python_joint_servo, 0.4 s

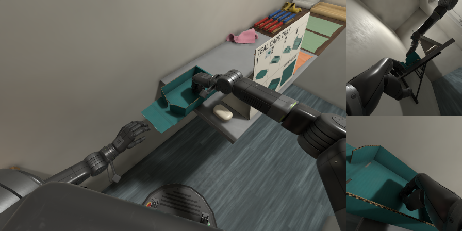R joints 72 18 -83 71 66 -31 5, 608 43 816, 17 19 -97, 62 74 25, 0, tips 10 44 119, 21 49 125, 3 52 125, -13 51 122, -27 53 109. L joints -28 48 -15 110 20 31 11, 342 220 771, 70 -47 -54, -45 30 -84, 47, tips 15 -16 124, 21 -77 125, 4 -78 125, -13 -78 121, -27 -80 109. Torso joints 259. Base. Head 14 52. Camera 96 20 1337, 54 15 -83, 24 -97 -2
right.servo_j([1.261, 0.322, -1.455, 1.239, 1.154, -0.549, 0.093])
right.gripper.move(0.000)
right.move_thumb(0.010, 0.044, 0.119)
right.move_index(0.021, 0.049, 0.125)
right.move_middle(0.003, 0.052, 0.125)
right.move_ring(-0.013, 0.051, 0.122)
right.move_little(-0.027, 0.053, 0.109)
left.servo_j([-0.490, 0.842, -0.256, 1.913, 0.344, 0.547, 0.194])
left.gripper.move(0.047)
left.move_thumb(0.015, -0.016, 0.124)
left.move_index(0.021, -0.077, 0.125)
left.move_middle(0.004, -0.078, 0.125)
left.move_ring(-0.013, -0.078, 0.121)
left.move_little(-0.027, -0.080, 0.109)
torso.move(0.259)
base.move(0.000, 0.000, 0.000)
head.move(0.245, 0.909)

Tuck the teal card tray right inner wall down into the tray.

right.servo_j([1.254, 0.319, -1.461, 1.232, 1.161, -0.551, 0.087])
right.move_thumb(0.009, 0.044, 0.119)
right.move_index(0.022, 0.048, 0.124)
right.move_middle(0.003, 0.051, 0.126)
right.move_ring(-0.012, 0.051, 0.122)
right.move_little(-0.027, 0.054, 0.109)
left.servo_j([-0.388, 0.795, -0.331, 1.833, 0.312, 0.553, 0.202])
left.move_thumb(0.015, -0.015, 0.124)
left.move_middle(0.004, -0.077, 0.125)
